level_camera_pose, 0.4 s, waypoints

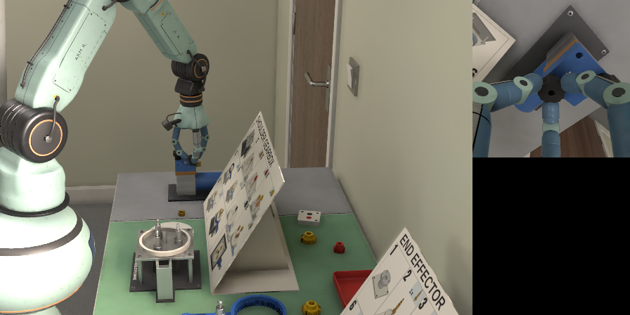R -116 756 1740, 0 100 0, -32 0 95, 21, tips 0 -18 146, 16 10 146, -16 9 146. Base. Camera 878, 0 40 92, 100 0 0
R471689685500600500468500595021t500500500i500500500m500500500 B500500500

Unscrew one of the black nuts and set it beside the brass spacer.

R471689685500600501404500530006t500509496i490492495m512494494
